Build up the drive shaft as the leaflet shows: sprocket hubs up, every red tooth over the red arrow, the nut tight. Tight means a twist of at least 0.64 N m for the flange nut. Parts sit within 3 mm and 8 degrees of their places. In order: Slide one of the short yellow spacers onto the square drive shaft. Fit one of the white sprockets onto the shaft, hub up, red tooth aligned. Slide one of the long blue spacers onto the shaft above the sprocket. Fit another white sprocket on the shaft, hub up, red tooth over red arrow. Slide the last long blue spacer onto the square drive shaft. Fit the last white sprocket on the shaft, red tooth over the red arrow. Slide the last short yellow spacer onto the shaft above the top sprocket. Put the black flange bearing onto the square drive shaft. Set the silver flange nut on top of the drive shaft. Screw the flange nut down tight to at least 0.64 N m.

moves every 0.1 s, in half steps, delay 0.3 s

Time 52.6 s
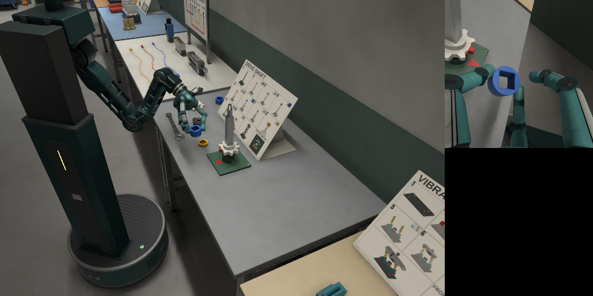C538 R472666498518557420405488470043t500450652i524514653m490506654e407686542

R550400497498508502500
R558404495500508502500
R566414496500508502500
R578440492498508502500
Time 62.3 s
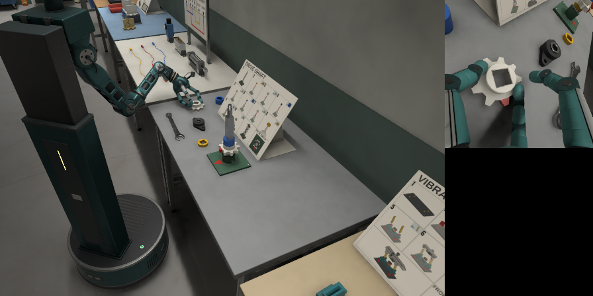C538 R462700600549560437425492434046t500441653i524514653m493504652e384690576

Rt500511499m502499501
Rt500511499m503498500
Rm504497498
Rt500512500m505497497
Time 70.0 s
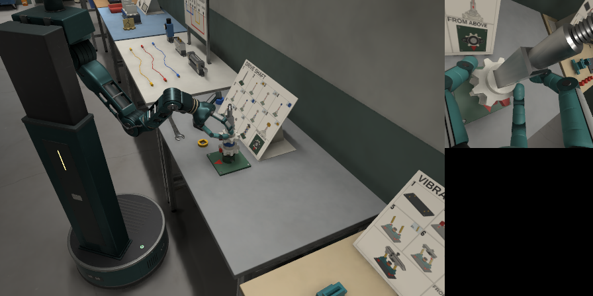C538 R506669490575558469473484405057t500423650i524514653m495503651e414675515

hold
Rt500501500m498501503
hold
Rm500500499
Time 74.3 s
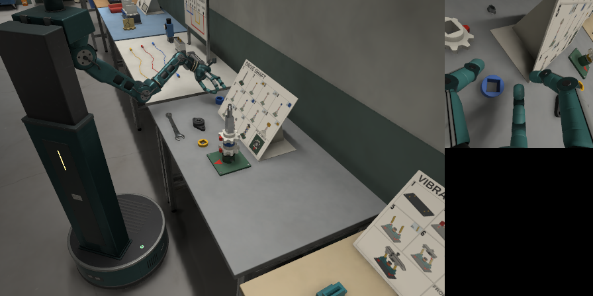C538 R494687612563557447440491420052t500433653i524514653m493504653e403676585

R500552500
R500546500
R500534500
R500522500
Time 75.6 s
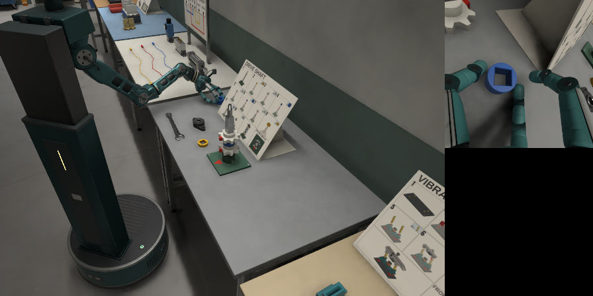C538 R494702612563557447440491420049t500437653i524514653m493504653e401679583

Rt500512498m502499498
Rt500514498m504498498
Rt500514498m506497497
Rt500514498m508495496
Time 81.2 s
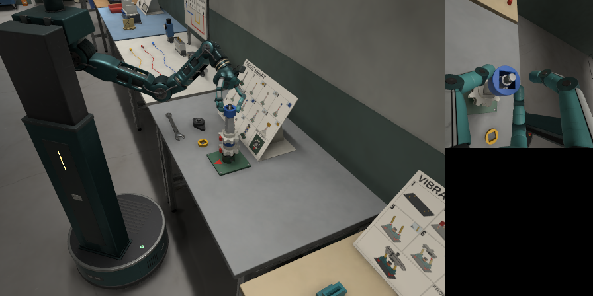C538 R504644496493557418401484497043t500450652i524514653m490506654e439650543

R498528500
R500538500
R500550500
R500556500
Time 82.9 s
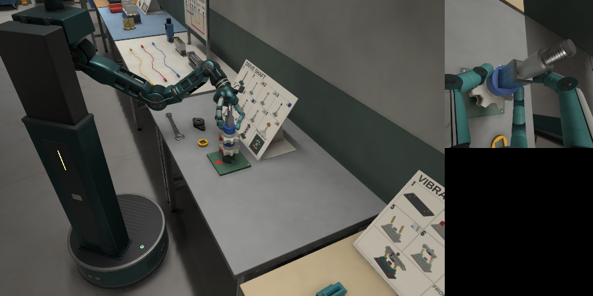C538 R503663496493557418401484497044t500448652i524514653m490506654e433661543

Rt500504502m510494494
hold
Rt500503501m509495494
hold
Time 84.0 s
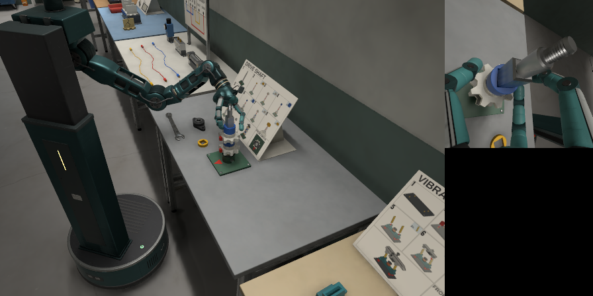C538 R503663496493557418401484498054t500430652i524514653m493504652e433661543

R502468567m502499500
R503464585500492500500m497502502
R501466595502482500500m496502502
R499470604502474500500
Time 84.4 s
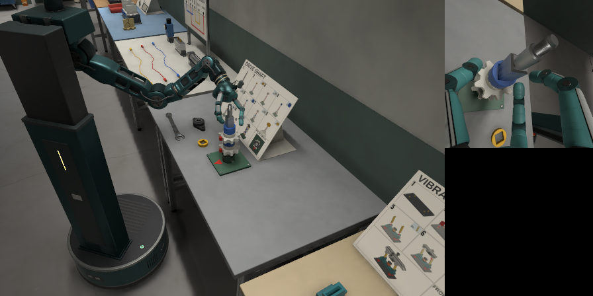C538 R503659501493557418401484497050t500430652i524514653m497502650e434660545

R496480611502470500500m498501501
R492488613502468500500
R490494614502468502500
R490496614502466500500
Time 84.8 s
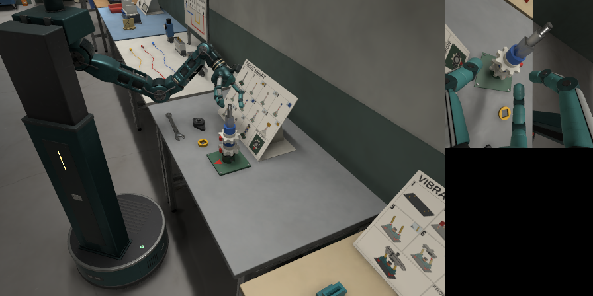C538 R503653522505558419403485483053t500430652i524514653m494504652e434658556

R488500612502466500500
R486504610502466500500
R486506612502466502500
R488508612502466502500
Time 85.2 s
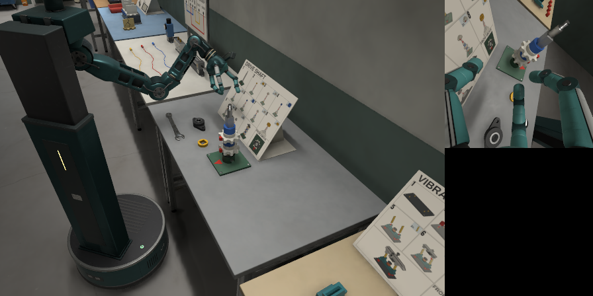C538 R502651543522559422408485463053t500430652i524514653m493504652e429661567

R488512612502466500500
R492516611504464499500
R498518608504464499500
R505524607502462500500
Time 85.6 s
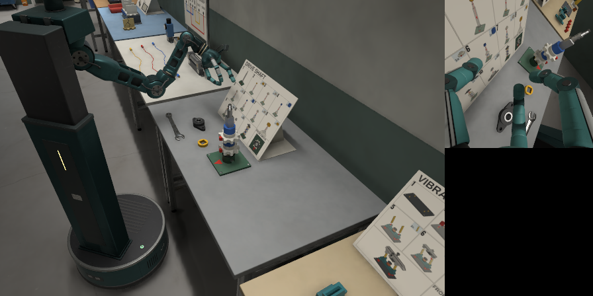C538 R500653567540560431421486441053t500430652i524514653m493504652e423664576

R515530605502460500500
R530538598502460500500
R543544590502460500500
R555550577502462500500
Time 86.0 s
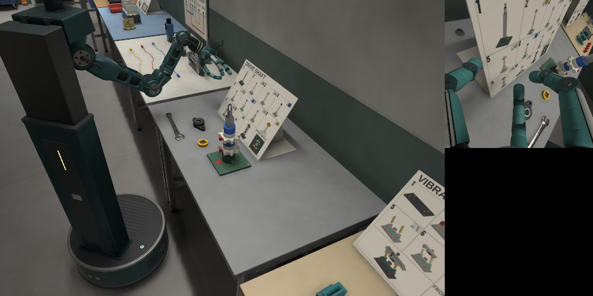C538 R500657594559561447442487420053t500430652i524514653m493504652e418666582

R567556567504462499500
R575562555504462497500
R578564547504462497500
R574560537506466497500
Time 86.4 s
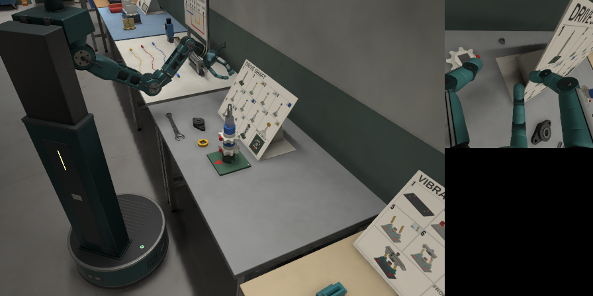C538 R510667613571561466466488407053t500430652i524514653m493504652e417665584

R564554529506472497500
R546540518504480497500
R528524511504486497500
R513510504
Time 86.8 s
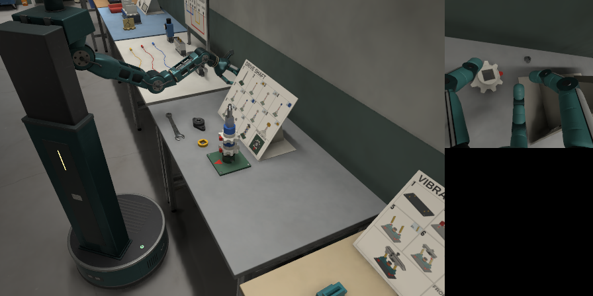C538 R524679622578561484488490401053t500430652i524514653m493504652e423661581

R504504499
hold
hold
hold
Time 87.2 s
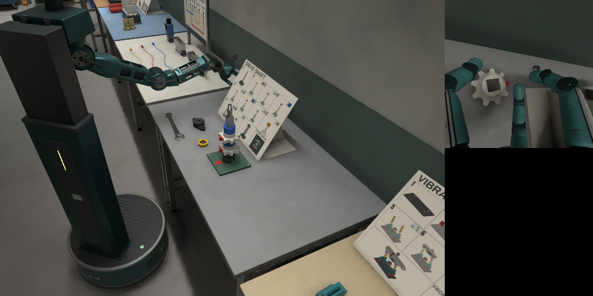C538 R530685626580560494498492400053t500430652i524514653m493504652e427656580

hold
R500508500
R500520500
R500538502498498500500
R500548502
R500550500
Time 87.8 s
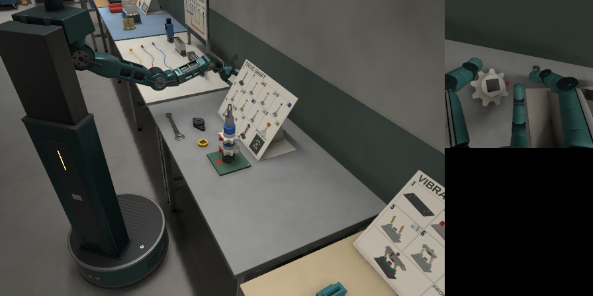C538 R531685626580560494498492400053t500430652i524514653m493504652e427656580

R498546500
R500534500
R500522500
R500510500
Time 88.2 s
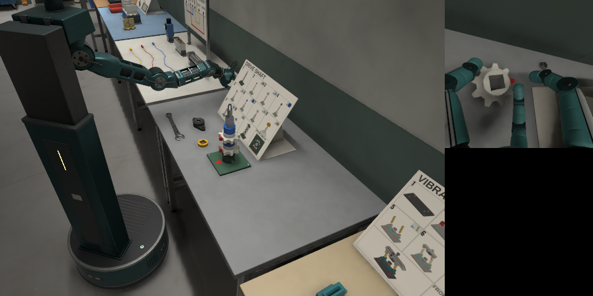C538 R531693626580560494499491400053t500430652i524514653m493504652e427656580

hold
hold
hold
Rt500516500
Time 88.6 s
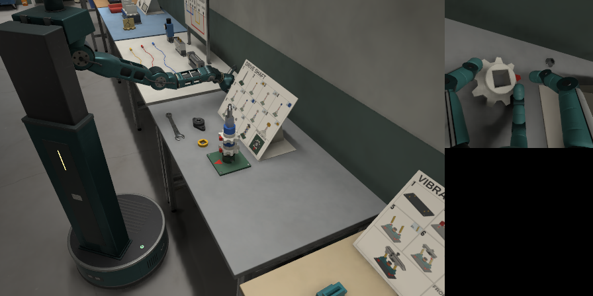C538 R531700626580560494499491400053t500430652i524514653m493504652e427656580

hold
hold
Rt500506500
Rt500508500
Rt500510500
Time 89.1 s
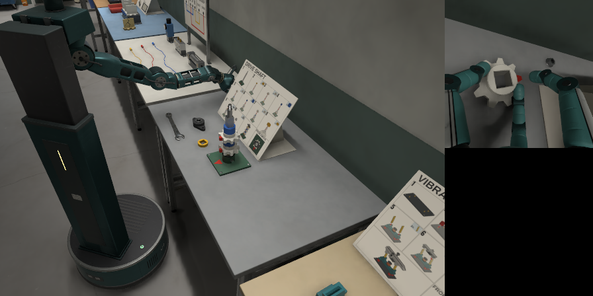C538 R531700626580560494499491400045t500443652i524514653m493504652e427656580

Rt500511500
Rt500511500
Rm503498499
Rt500510499m504497498
hold
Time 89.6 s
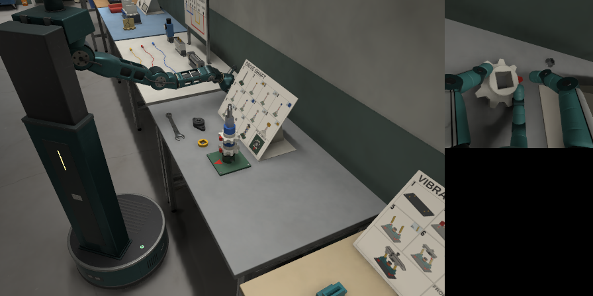C538 R531700626580560494499491400044t500446653i524514653m491505653e427655580

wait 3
R500502500
hold
R500502500
hold
hold
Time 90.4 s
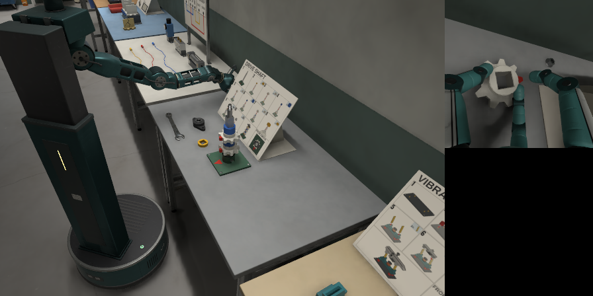C538 R531700626580560494499491400044t500446653i524514653m492505653e427655580

R500490500
R500476500
R500452500502502500500
R498432498502504500500
R487416496500512500500
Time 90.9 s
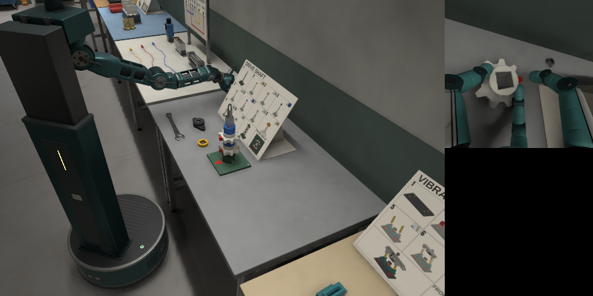C538 R531699626580560494499491400044t500447653i524514653m490506654e427656580

R477406494498520500500
R462402491496528501500
R448404485496530501500
R439410479498530500500
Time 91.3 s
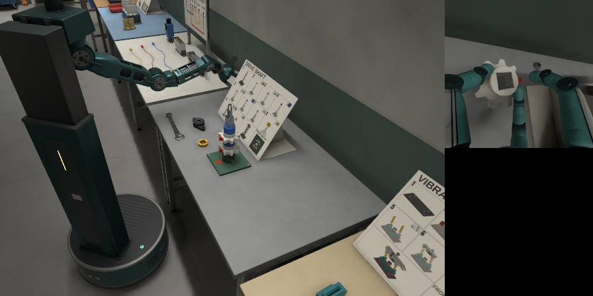C538 R529684625579560490493492401045t500448653i524514653m489506654e426657580

R436414471498532500500
R436418463498534500500
R439422454498534500500
R445428443496534501500
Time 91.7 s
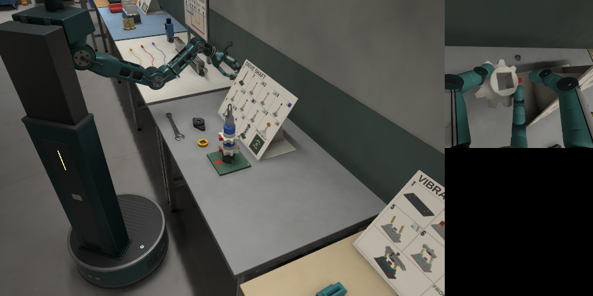C538 R520667622576561475476490403045t500448653i524514653m489506654e422658585

R454432429496536501500
R465440419498536502500
R475446409498536502500
R488454401498536500500
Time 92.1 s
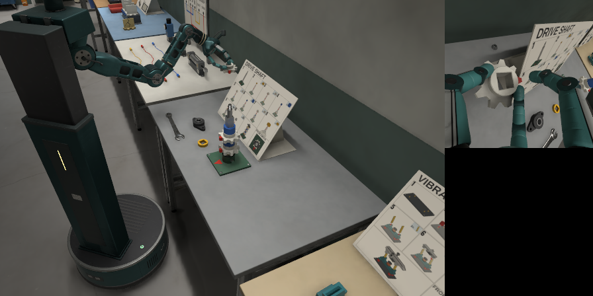C538 R505650610566560455451489413045t500448653i524514653m489506654e420657590

R497460397496536501500
R503466396496534503500
R505470395498532502500
R507474393498530500500
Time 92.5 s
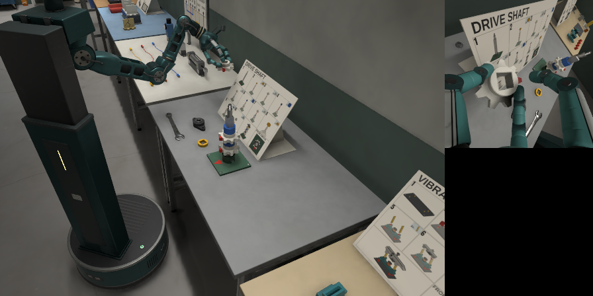C538 R501640593554561441433488427045t500448653i524514653m489506654e423653589

R509476393498528500500
R511478392498528500500
R511478392498528500500
R511480392498528500500
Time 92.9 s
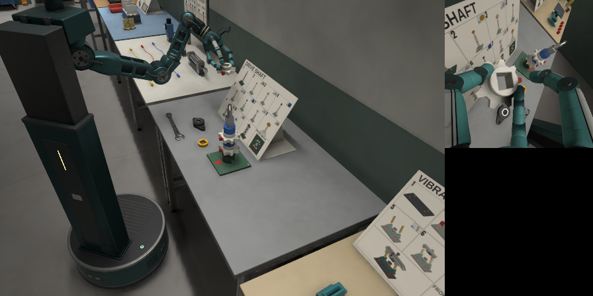C538 R501633568536560429417486446045t500448653i524514653m489506654e430649582

R509482393498528502500
R509482393498528502500
R507482393500528500500
R504484391500528500500
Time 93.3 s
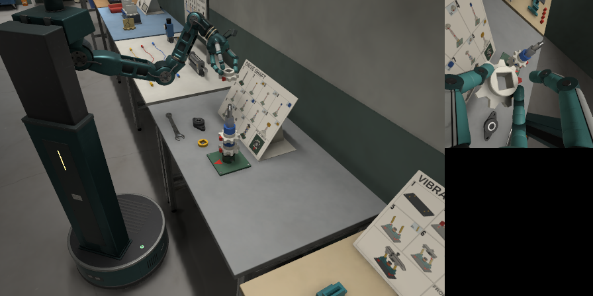C538 R503630547522560423409485462045t500448653i524514653m489506654e436645572

R504486389498530500500
R502492390498532502500
R501496394500532502500
R499504409500532502500
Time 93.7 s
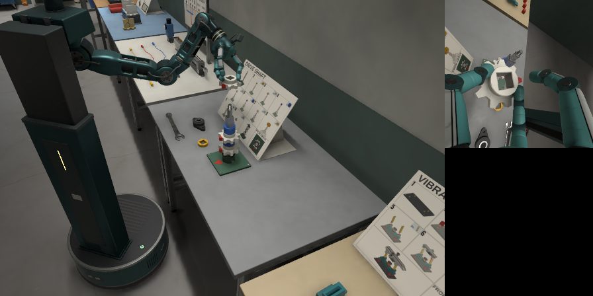C538 R504626522502560420403483485045t500448653i524514653m489506654e442639560

R499514427500532500500
R498526458500522500500
R499536484500512500500
R500536500
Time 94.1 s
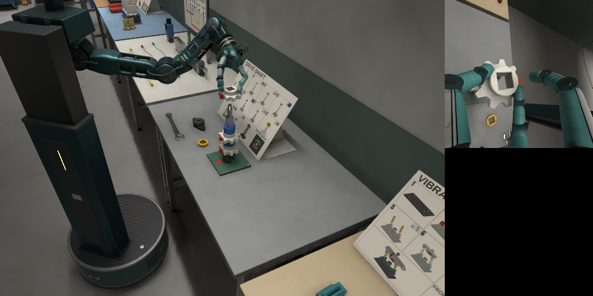C538 R504626501482559422402481509045t500448653i524514653m489506654e445631547

R500528502
R498516502
R498506500
hold
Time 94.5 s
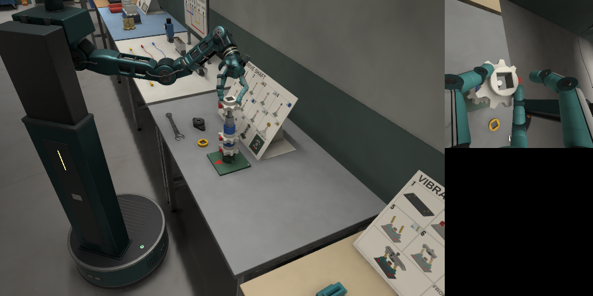C538 R503633497475559423403481517045t500448653i524514653m489506654e445631544

hold
hold
hold
R500496500500502500500
hold
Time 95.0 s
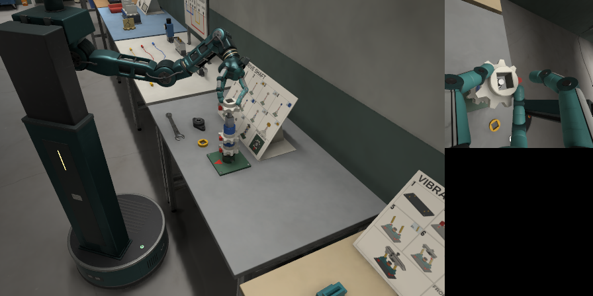C538 R503634497475559423403481517045t500448653i524514653m489506654e445633544

hold
hold
R498510502498498498500
R498520500497496496500
R500526500497496496500
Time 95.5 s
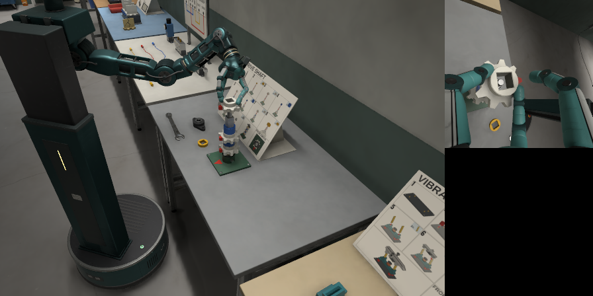C538 R503634497475559424403481517045t500448653i524514653m489506654e445632544

R500528500
R500528500498498498500
R500524500
R500520500
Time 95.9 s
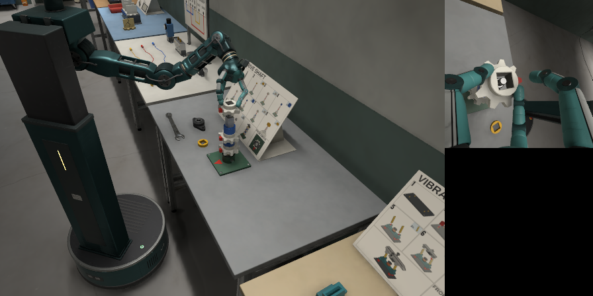C538 R503637497477559422403483516045t500448653i524514653m489506654e444637544

R498518502
R498516500
R500518500
R500526500
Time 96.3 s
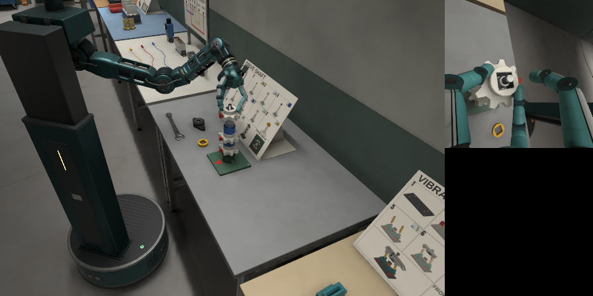C538 R504643497479558421402484515045t500448653i524514653m489506654e443641545

R500534500
R500530500
R500524500
R498518500
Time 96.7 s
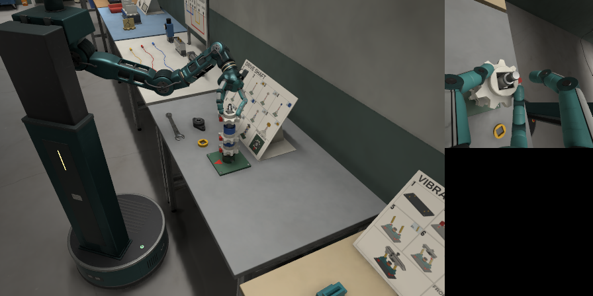C538 R504646497478558421402484515045t500448653i524514653m489506654e442644545

R498514500
R498508500
R496502501
hold
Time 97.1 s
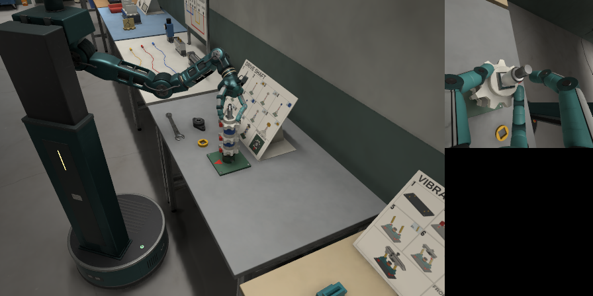C538 R503653497478558421402484515045t500448653i524514653m489506654e440647545

R496498501
hold
hold
Rt500483499
